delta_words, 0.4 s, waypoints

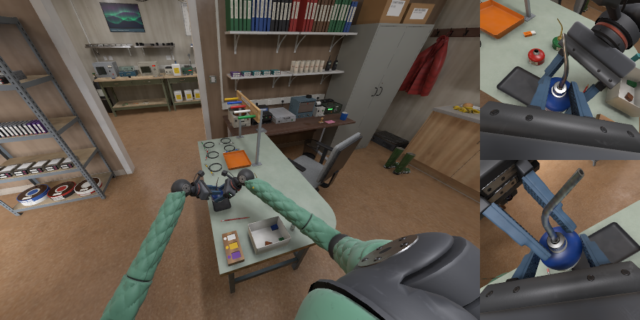R -125 704 608, -75 67 2, 4 1 100, 69. L -128 665 608, 66 57 48, 59 0 -81, 33. Camera 857, 0 60 80, 100 0 0

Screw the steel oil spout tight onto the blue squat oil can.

R right 0 cw 17 close 10 L right 1 down 1 near 1 ccw 17
